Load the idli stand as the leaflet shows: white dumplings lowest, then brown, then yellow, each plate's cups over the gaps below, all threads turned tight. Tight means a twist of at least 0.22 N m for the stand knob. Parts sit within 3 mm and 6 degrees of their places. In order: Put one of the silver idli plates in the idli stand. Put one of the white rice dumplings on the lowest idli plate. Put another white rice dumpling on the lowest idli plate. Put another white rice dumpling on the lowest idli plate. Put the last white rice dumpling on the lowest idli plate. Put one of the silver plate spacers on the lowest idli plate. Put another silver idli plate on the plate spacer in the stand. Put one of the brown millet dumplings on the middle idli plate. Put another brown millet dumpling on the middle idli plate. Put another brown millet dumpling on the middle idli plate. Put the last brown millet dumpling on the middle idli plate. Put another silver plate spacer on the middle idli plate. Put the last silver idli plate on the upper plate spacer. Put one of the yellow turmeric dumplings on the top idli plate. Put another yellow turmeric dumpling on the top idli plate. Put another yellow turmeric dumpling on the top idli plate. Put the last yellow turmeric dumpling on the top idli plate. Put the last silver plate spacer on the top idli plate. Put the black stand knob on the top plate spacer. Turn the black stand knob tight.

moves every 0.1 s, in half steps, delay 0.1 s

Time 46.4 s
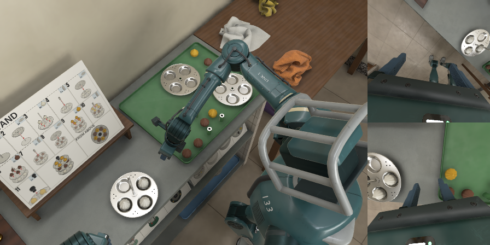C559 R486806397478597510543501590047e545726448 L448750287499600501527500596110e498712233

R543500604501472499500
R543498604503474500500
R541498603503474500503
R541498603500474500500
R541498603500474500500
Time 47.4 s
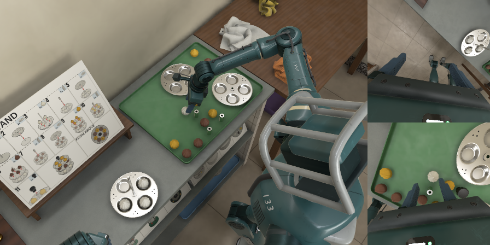C559 R505807450476597499497500600050e589729463 L448750287499600501527500596110e498711233

R498510507
hold
hold
hold
R492522497500500500497
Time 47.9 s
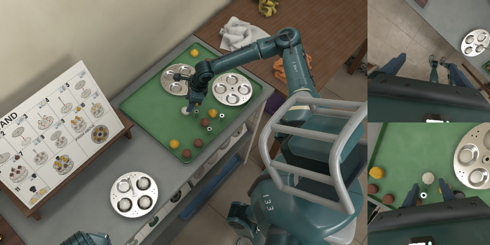C559 R505811453475597499495500600050e588730463 L448750287499600501527500596110e498711233

R483542496500500500496e463500498 Le500502500
R483550496
R489538499500500500497
R499526499
hold
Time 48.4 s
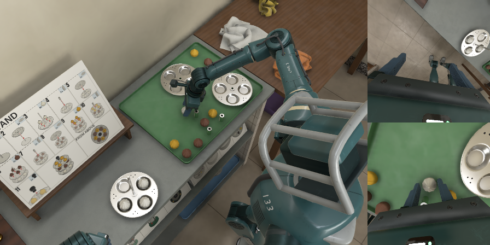C559 R502820452475597499495500600043e582731463 L448750287499600501527500596110e498712233

hold
R500498500500500500497
R499498501500500500496
hold
R500500500500500500497
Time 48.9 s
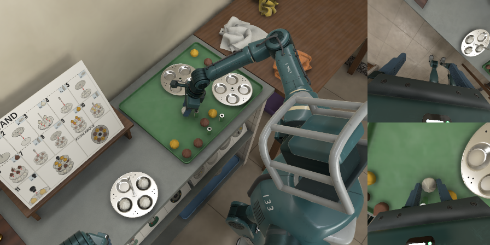C559 R502820452475597499495500600039e581731463 L448750287499600501527500596110e498712233

hold
R500500500500500500497
hold
hold
hold
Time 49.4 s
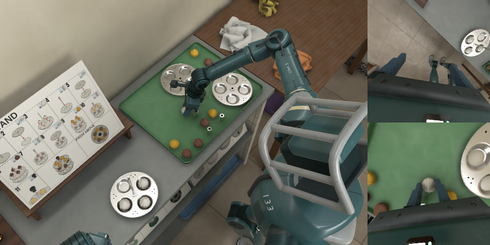C559 R502820452475597499495500600034e581731463 L448750287499600501527500596110e498712233

R500500500500500500497
R500500500500500500496
R500500500500500500509
R500500500500500500497
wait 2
R500500500500500500496
R500500500500500500509
R500500500500500500497
R500500500500500500496
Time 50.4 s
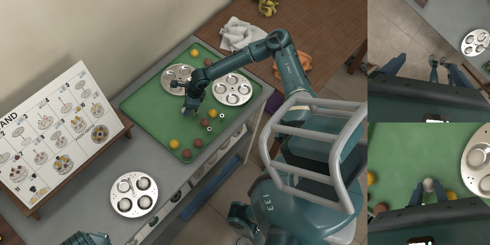C559 R502820452475597499495500600029e581731463 L448750287499600501527500596110e498712233

R500500500500500500509
R497486497500498500497
R496460493500496500500
R483440478500490500500
R467438454500480500509
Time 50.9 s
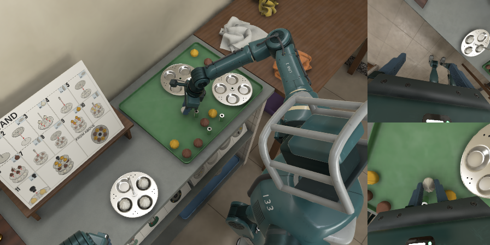C559 R502817452475597498493500600029e582730463 L448750287499600500527500596110e498712233

R452450435501470499497
R444470426501464499509e435486488
R442488423500462500500e426490483
R442496423499462501500e425494479
R442498420499462501500e422494473
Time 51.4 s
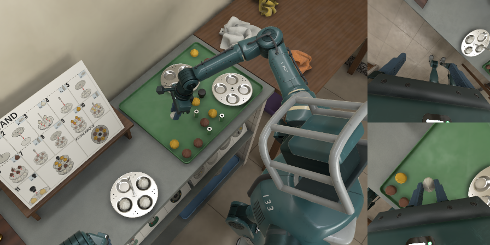C559 R490806436477597493468500595028e571727460 L448750287499600500527500596110e498711233

R443500422500464500500e425502471
R442498420500464500500e427502466
R442498420500464500500
R442498420501462501500
R443498422501462501500
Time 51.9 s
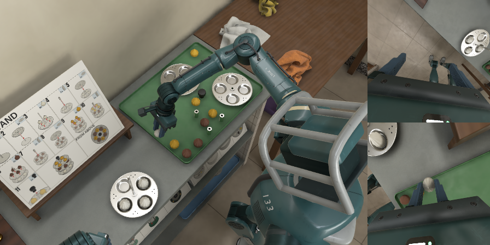C559 R476806415481597485439500579028e551727452 L448750287499600500527500596110e498712233

R442496423500462500500
R443498425500464500500
R443498422500464500500e434512436
R443500422500464503500e437512430
R445498423500464503500e440516425
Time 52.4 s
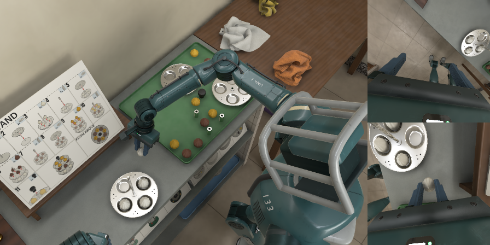C559 R461806395487597479416501554028e533731437 L448750287499600500527500596110e498712233

R446500425500464500500e441522413
R447504424500464500500e447522405
R452514422501464501500
R467526433501472501500
R487538453501482501500
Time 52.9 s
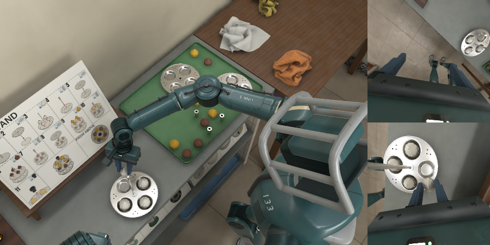C559 R447807375495597476403500524028e519736414 L448750287499600500527500596110e498712233

R500534476
R502518490
R500504497500498500500
R500500500
R500500500500500500500
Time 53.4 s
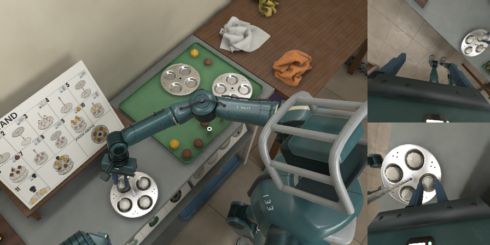C559 R446813368496597476401500515028e517741406 L448750287499600500527500596110e498712233

R501506501
R504516502
R506524500
R504524499
R501518499
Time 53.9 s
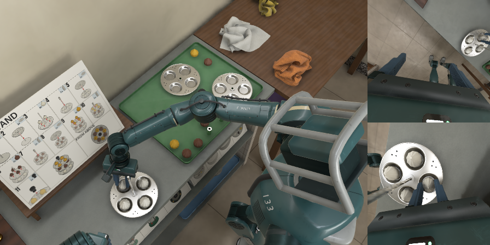C559 R447815368496597476401500515028e517742406 L448750287499600501527500596110e498712233

hold
hold
hold
R499500501500500500516
hold
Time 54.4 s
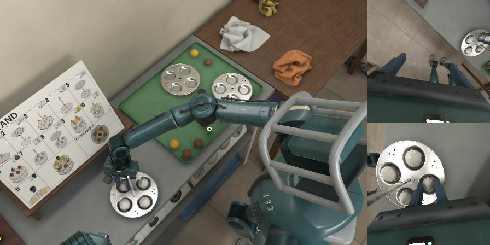C559 R447818368496597476401500515028e517744405 L448750287499600501527500596110e498712233

hold
hold
hold
hold
R507480520
R515462543497500500500
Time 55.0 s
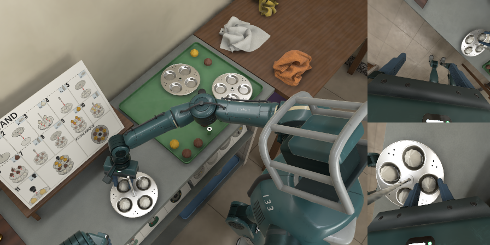C559 R447818368496597476401500515044e517744405 L448750287499600501527500596110e498712233

R526452568496500501500e529462587
R543458577493500501500e541464600
R558468585490500501500e558472609
R565482584490500501497
R569490583489500502496
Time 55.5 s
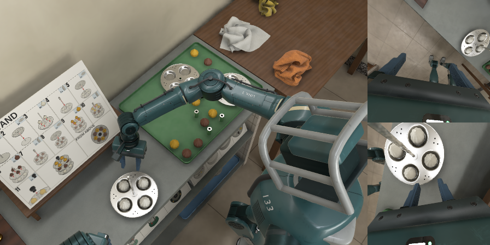C559 R455808384495596471401499515044e526736427 L448750287499600501527500596110e498712233

R572494580487500501500
R575496580487500501500e582500577
R572496580487498501500e583500565
R572496580487498501500e583502557
R574496579486500502500e589504551
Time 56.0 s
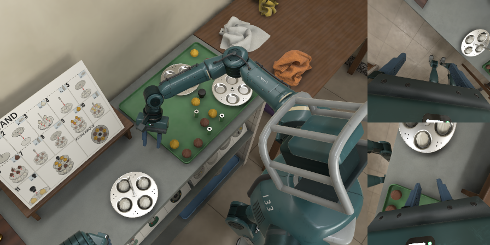C559 R473806405493592462401499515040e546736449 L448750287499600501527500596110e498712233

R575498580486500502500e584502543
R572498580487500501497
R572496580487500501496
R572496580487500501500
R572496580489500502500
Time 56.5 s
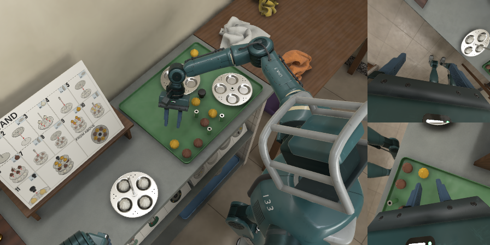C559 R492805427492587451401500516036e569736460 L448750287499600501527500596110e498712233

R574498579489498502500
R573502575487498501500
R565510566487500501500
R547524546490500501500
R530534521
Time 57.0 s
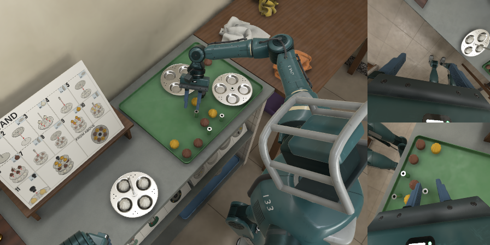C559 R510805446491580441401500515036e585737463 L448750287499600501527500596110e498712233

R514526506
R504510502500500500500
hold
hold
R499518487500500500497
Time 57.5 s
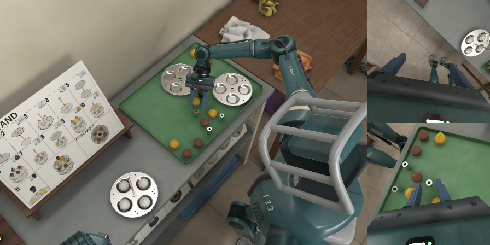C559 R514810449490579439401500515036e586738463 L448750287499600501527500596110e498712233

R497536476e489504499
R497544479
R496536490500500500495
R500522497
hold
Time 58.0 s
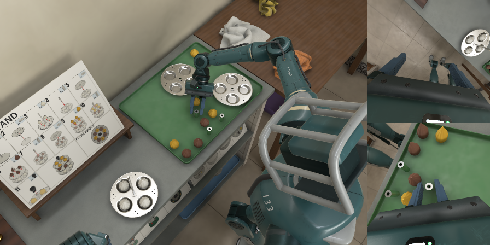C559 R514817446491579439401500515028e584740462 L448750287499600501527500596110e498712233

R500500500
R500500500500500500472
hold
hold
hold
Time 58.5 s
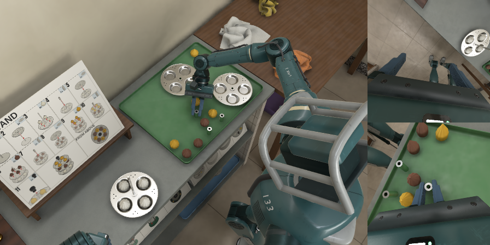C559 R514818445491578439401500515017e583740462 L448750287499600501527500596110e498712233

hold
hold
R497470497
R493438490500502500500
R479416471500506500500
R464414449500510500500
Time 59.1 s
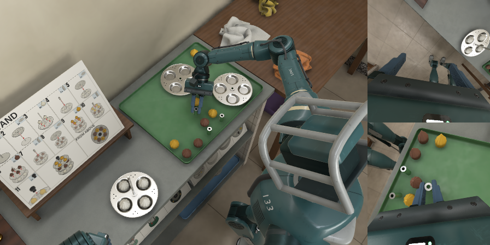C559 R513810444490579439401500516016e585738463 L448750287499600500527500596110e498712233

R450424429500514500500
R444442416499516501500
R438452410499516501500e466490498
R437458409499516501500e456488496
R437456409500516500500e449486495
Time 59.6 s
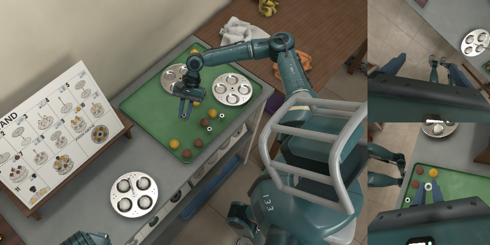C559 R499794424482579441404500529016e583735463 L448750287499600500527500596110e498712233

R437458409499518499500e444488491
R437458409499518501500e441488488
R437460409499518501500e436484485
R437458409499518501500e430482479
R438458410500516500500e424476472
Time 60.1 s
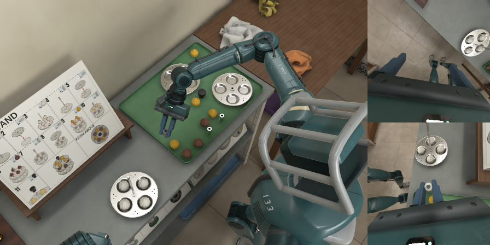C559 R483783400473579444410500543016e569731460 L448750287499600500527500596110e498712233

R438458410500516500500e425472468
R437458409499518501500e420472459
R438460410499518501500e423468453
R438460410499516501500
R439464412500514500500
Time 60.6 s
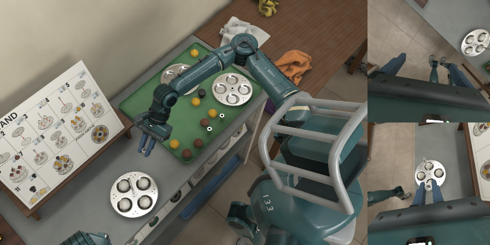C559 R467773377465579449417500556016e549724450 L448750287499600500527500596110e498712233

R441474413500514500500
R454498434
R472522457e466502466
R487524482
hold
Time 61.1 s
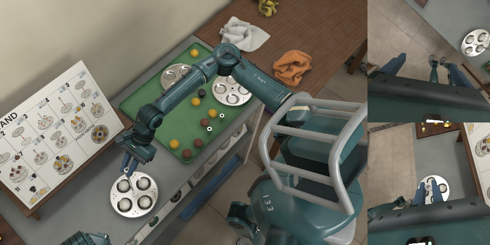C559 R456771360462579452422500562016e533720436 L448750287499600500527500596110e498712233

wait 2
R500500500
hold
R501504499
R503510497
R501512499
R500510500
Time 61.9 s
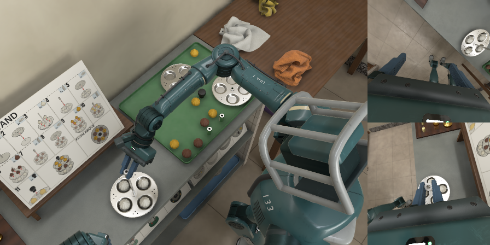C559 R456773359462579452421500562016e533721436 L448750287499600501527500596110e498712233

R500508500
R500508500
hold
hold
hold
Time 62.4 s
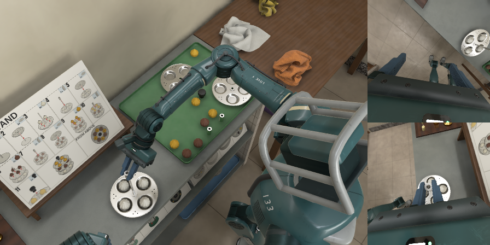C559 R456775359461579452421499562016e532722436 L448750287499600501527500596110e498712233

R500518500
R500540500
R500562500
R500572500e493532495
R500582500e493536495
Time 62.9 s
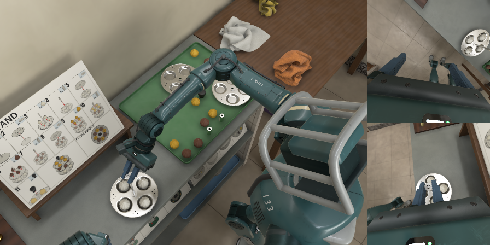C559 R456784359462579452421500562016e532726436 L448750287499600501527500596110e498712233

R499582501e492534491
R499582501
R500578500
R501570501
R501560501
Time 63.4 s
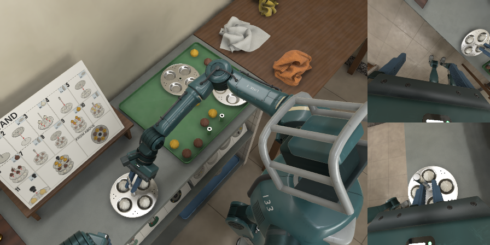C559 R456805359462579452421500562016e530736433 L448750287499600501527500596110e498712233

R499542501
R500526500500500500512
hold
R500502500
hold
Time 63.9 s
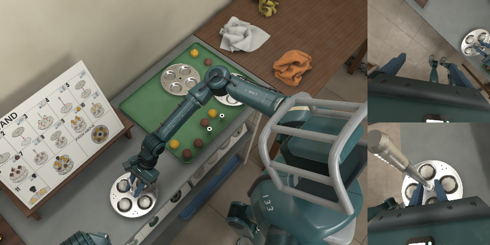C559 R456813359462578451421500562028e530742432 L448750287499600501527500596110e498712233

hold
R500500500
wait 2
R516484521500502500500
R532468544e530466543
R541460573500506500500
R545466589500510500500
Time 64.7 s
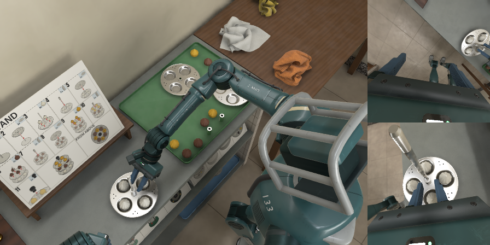C559 R460808365461578452422499563028e533738436 L448750287499600501527500596110e498712233

R543478601500516500500
R537488607499520499500
R534496609499520499500e578488551
R534500612500522500503e577490544
R534502612500522500500e577492538
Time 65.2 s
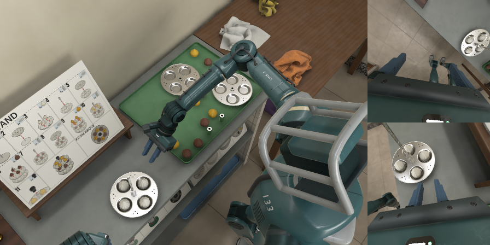C559 R470804392454578458433500574029e552734452 L448750287499600501527500596110e498712233

R535504614501522499500
R534500615500522500500
R534502612500522500500
R534502612500524500500
R534502612501524499500e566494513
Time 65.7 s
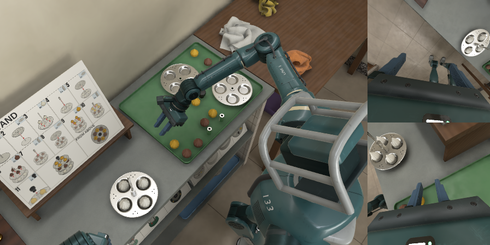C559 R478804421446578469449500586031e572733461 L448750287499600501527500596110e498712233

R535502614500522500500e559494509
R534500612500522500503
R535502614500522500500
R535502614500522500500
R534502612500522500500
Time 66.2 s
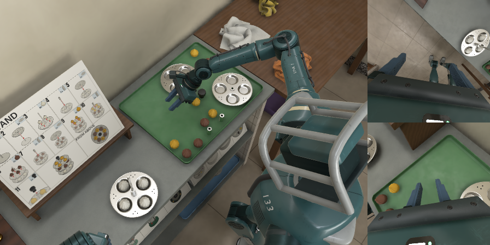C559 R486805448442578479466500594034e587733463 L448750287499600501527500596110e498712233

R535502614500524500500
R534502612500524500500
R534502612500522500500
R533508608501520499500
R525514599500520500500
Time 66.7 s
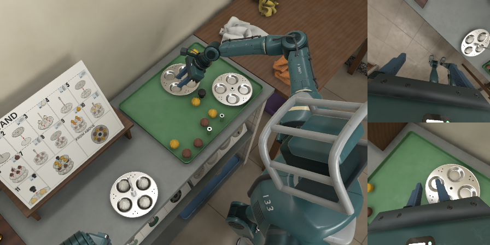C559 R495805480438578492487500599034e595734463 L448750287499600501527500596110e498712233

R512528573500516500500e476504503
R499536547500510500500
R495526521
R498512507501502499500
hold
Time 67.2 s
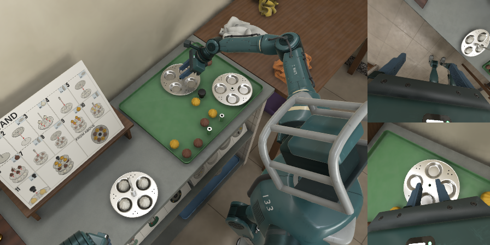C559 R497812494438579498497500600034e591735463 L448750287499600500527500596110e498712233

R500498500
hold
hold
R493518498
R486534496500500500497
R486540496
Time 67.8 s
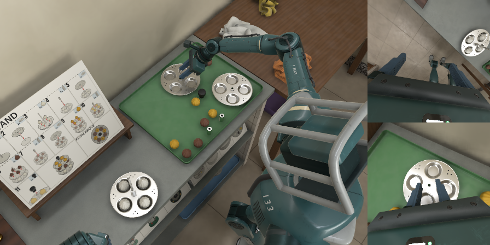C559 R496813494438579498497500600034e590736463 L448750286499600501527500596110e498712233

R493532498
R499518499
hold
hold
R499500501500500500469
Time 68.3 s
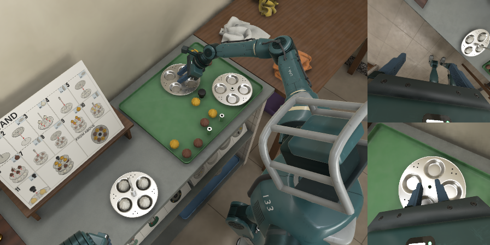C559 R494819493438579498497500600031e586739463 L448750287499600501527500596110e498712233

hold
hold
hold
hold
hold
R499470496
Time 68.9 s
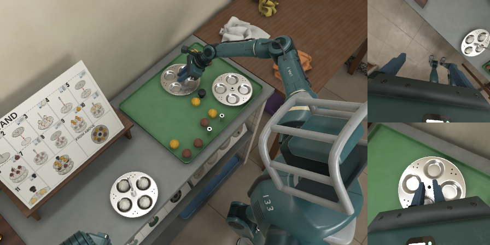C559 R494819493438579498497500600020e586739463 L448750287499600501527500596110e498712233

R498440489500498500500
R490418466500496500500
R482416438500492500500
R473428416499488501500
R468444402499486501500
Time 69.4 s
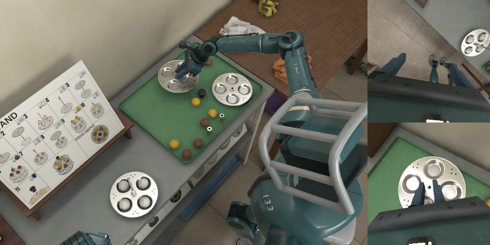C559 R492803484438579496493499600020e592733463 L448750287499600500527500596110e498712233

R467458395500484500500
R466462391500484500500e486486502
R466464393500484500500e479484500
R466464393499486501500e473484500 Le501498499
R467464392499484501500
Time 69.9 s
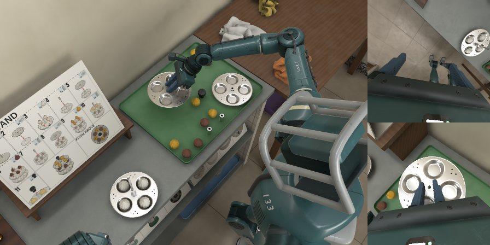C559 R484792457439579488480499598020e590730463 L448750287499600500527500596110e498711233

R467462392500484500500
R466462391500484500500
R466464391500486500500
R467464392500486500500e442476490
R467462392500484500500
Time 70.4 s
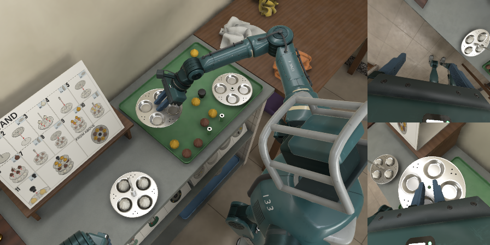C559 R475783429441579480467499595020e580727462 L448750287499600500527500596110e498711233

R467462392500484500500
R467462392497484500500
R467464392499484501500
R467464392500486500500e429474469
R469468394500486500500e424472461
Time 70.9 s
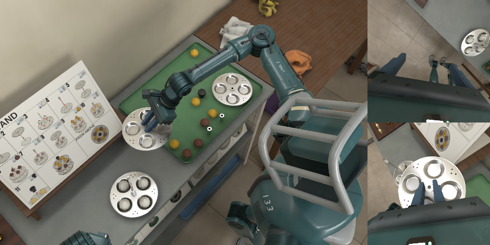C559 R467774401445579472454500589020e563721457 L448750287499600500527500596110e498712233

R466472393500488500500e426474456
R467482395499490501500e426482451
R467488395499494501500e425486444
R468496399e431488441
R471506405e434494438
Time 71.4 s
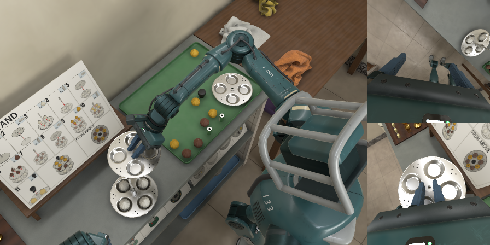C559 R459768374447579468447500585020e544715445 L448750287499600500527500596110e498712233

R477518427e450502451
R486528451
R494520478
R497508494
hold
